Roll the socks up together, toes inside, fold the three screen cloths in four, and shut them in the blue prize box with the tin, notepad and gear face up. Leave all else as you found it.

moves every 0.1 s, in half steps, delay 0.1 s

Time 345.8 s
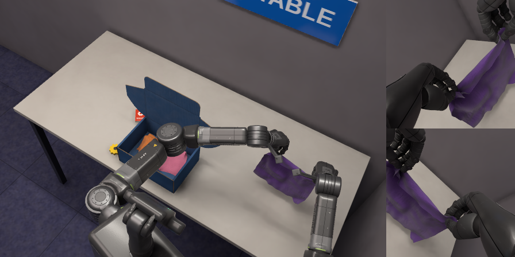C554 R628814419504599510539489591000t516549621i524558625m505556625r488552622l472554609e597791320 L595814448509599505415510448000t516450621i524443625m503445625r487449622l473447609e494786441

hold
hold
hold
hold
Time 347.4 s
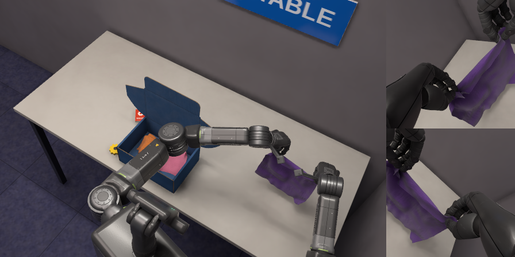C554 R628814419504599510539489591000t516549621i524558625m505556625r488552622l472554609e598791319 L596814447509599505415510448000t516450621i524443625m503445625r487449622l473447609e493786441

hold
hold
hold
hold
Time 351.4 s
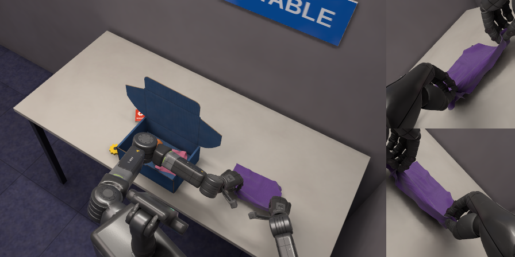C554 R594862407505598517526483595000t516549621i524558625m505556625r488552622l472554609e594819296 L557862430513599511426517435000t516450621i524443625m503445625r487449622l473447609e464817451

R480524469497500500500 L479526467
R479522470497500500500e497502477 L479522470499500501500
R479522470496500501500 L480520472497500503500
R480520472496500501500 L483520472497500503500
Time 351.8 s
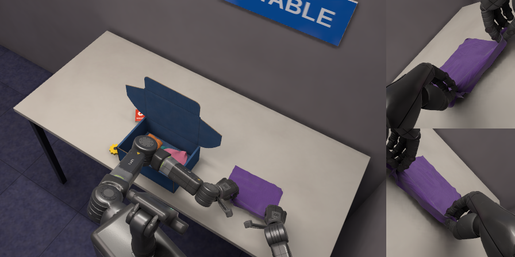C554 R590868401504599515525484595000t516549621i524558625m505556625r488552622l472554609e593820291 L553868424512599510425516435000t516450621i524443625m503445625r487449622l473447609e464821450

R482518473496500501500 L483518472497500503500
R484514476496500501500 L483516475499500504500
R489508486 L487508484
L494502494499500501500
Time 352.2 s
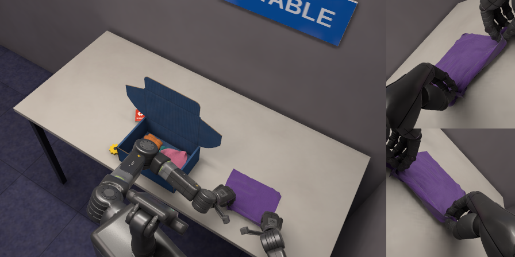C554 R587872395503599512526487596000t516549621i524558625m505556625r488552622l472554609e593821288 L550872418509599509425513435000t516450621i524443625m503445625r487449622l473447609e464824448

hold
hold
hold
hold
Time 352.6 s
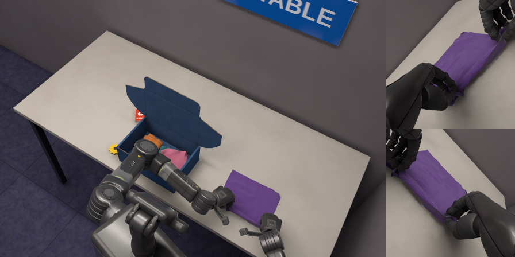C554 R587872395503599512526488596000t516549621i524558625m505556625r488552622l472554609e593821288 L549872418509599508425512435000t516450621i524443625m503445625r487449622l473447609e464824448

hold
Rt502518490i496484493m500493496 Lt503482490i496516493m501506497r500499500l500499500
R499498499497500500500t500505498i497491497m500497499r500503500l500503500 Lt501495498i497509497m501502499r500496500l499496500
Rt499487502i498502499m500505500r500508500l500509500 L497498500499500501500t500514503i498497500m500494501r500489500l499490500
R497498500497500500500t500486504i499500500m500503501r500507500l500507500 Lt500514504i498499500m500497501r500493500l500494500
Rt500480503i499507500m500509500r500509500l500509500 L500498500499500501500t500521503i498493499m500491500r500491500l500493500
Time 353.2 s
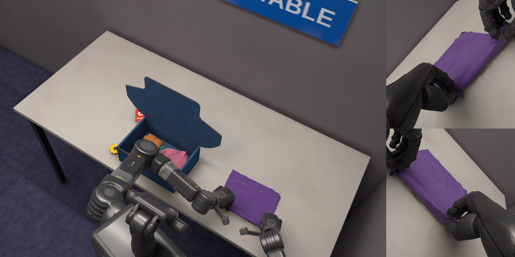C554 R587872395503599510526489596004t515540623i521558625m504559625r488558622l472561609e593821289 L549872418508599507425511435003t515460623i522442625m504442625r487441622l472440609e464823448

R497498500497500500500t500490502i500504501m500503501r500504500l501504500 L500498500499500501500t500509501i499498500m500498500r500498500l501498500
Rt500491500i500507500m500507500r500508500l501508500 L499498499499500501500t500508500i500494500m500494500r500494500l500493500
R500498500499500501500t500499500i500502500m500502500r500503500l500502500 L497498500499500501500t500502500i500498500m500498500r500497500l500496500
Rt500495500i500506500m500507500r500507500l500507500 L497498500499500501500t500507500i500492500m500492500r500492500l500491500
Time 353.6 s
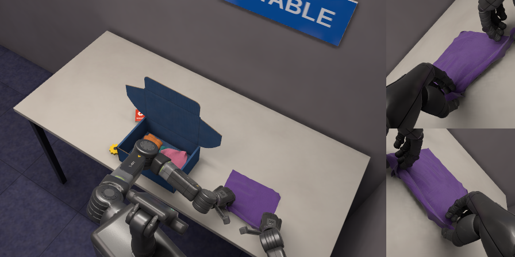C554 R587872395502600509526491596023t515528624i521565625m504565625r488566622l473568609e593821290 L549872418507600506425509435021t515471624i521436625m504436625r487435622l472434609e465823448

Rt500494500i500507500m500507500r500507500l500507500 Lt500507500i500492500m500492500r500492500l500492500
R497498500i500506500l500506500
hold
hold
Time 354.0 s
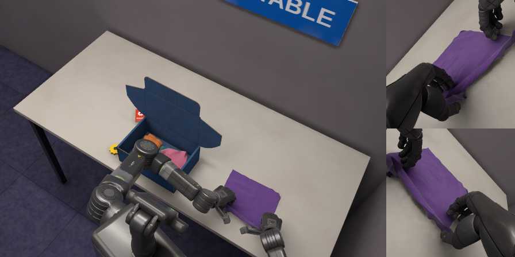C554 R587872395502600509526491596035t515522624i521572626m504572625r488573622l472574609e593821290 L549872418507600506425509435035t515478624i521428625m504428625r487427622l472426609e465823448

Rt500499500i500501500r500501500l500501500 Lt500501500i500499500m500499500l500499500
hold
Rt500499500i500501500m500501500r500501500l500501500 Lt500502500i500499500r500499500l500499500
Rt500499500 Ll500499500
R499496499
R499492499 L499492501
R500484500497502500500 L499484501
R500476503 L497476503499498501500
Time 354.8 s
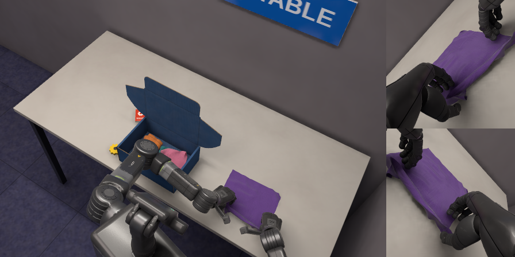C554 R587872395502600509526491596038t515521624i521573626m504573625r487574622l472575609e593820290 L549871419507600506425509435038t515480624i521427625m504427625r487426622l472424609e465823449

R499470504 L497472503e507482507
R500470503499502501500 L497470506499498501500
R501472504 L497472506499498501500
R501476507497504500500 L497476511499496501500
